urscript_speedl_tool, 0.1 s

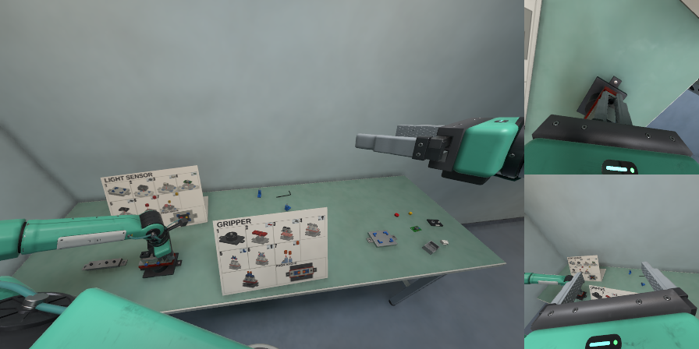R 201 131 256, -51 32 80, 86 11 51, 110. L -370 704 337, -2 100 0, 49 0 -87, 13. Base. Head 15 40. Camera 1638, 0 64 77, 100 0 0

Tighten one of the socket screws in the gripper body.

speedl(in_tool([0.000, 0.000, 0.000, 0.00, 0.00, 0.00]), a=5) # right
rq_move(0) # right
speedl(in_tool([0.001, -0.003, -0.004, -0.02, -0.01, -0.02]), a=5) # left
rq_move(225) # left
set_base([0.000, 0.000, 0.00])
set_head([0.00, 0.00])
